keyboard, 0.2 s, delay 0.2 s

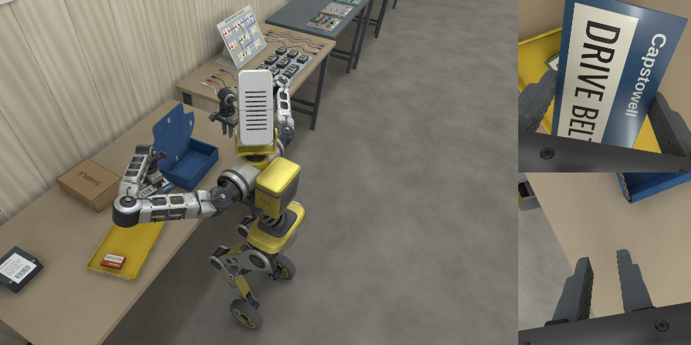R -118 1033 1257, -1 100 0, -83 -1 55, 24. L -402 1073 925, 0 100 -1, 71 -1 -70, 83. Base. Camera 1199, 2 72 70, 100 -3 0

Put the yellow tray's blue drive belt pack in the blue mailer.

L> d22 f1 w49 q5 x5
